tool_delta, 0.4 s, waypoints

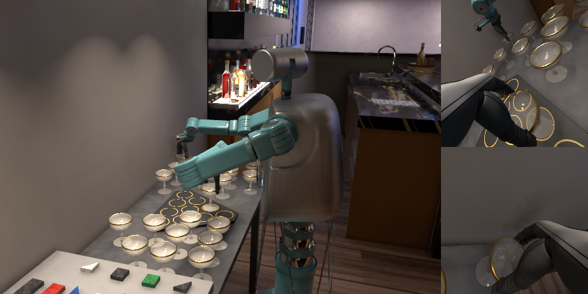R -199 684 1936, 0 100 0, -47 0 88, 84, tips 15 -3 124, 21 96 125, 4 96 125. L -36 669 1494, 0 100 -1, 58 -1 -81, 81, tips 15 1 125, 21 -95 126, 4 -95 125. Base. Camera 783, 0 31 95, 100 -1 0

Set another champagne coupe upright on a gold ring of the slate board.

R500500502500500500481t500514502i500491501m500495500 L500500500500500500509t500506500i500495500m500494500
